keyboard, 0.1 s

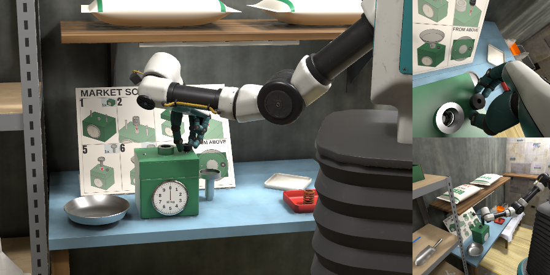R -42 450 1636, 0 100 0, 64 0 77, 30, tips 15 24 123, 24 69 125, 6 69 124, -10 43 56, -22 42 51. Base. Camera 620, 0 26 97, 100 -1 0

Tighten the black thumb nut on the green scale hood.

> w1 q11 z2 thumb 0 -1 1 middle 0 1 1 ring 0 -1 1 little 0 -1 2
